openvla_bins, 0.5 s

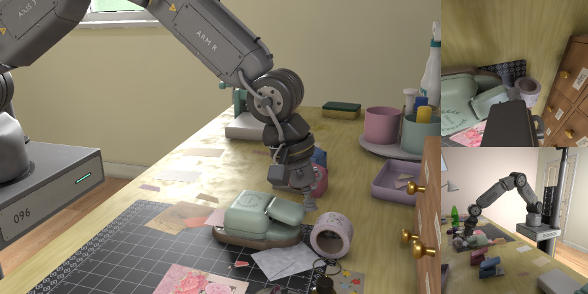R 149 105 658, 34 92 21, 93 -28 -25, 40. Camera 1220, -5 -94 -35

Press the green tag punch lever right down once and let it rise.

128 131 128 128 128 128 255
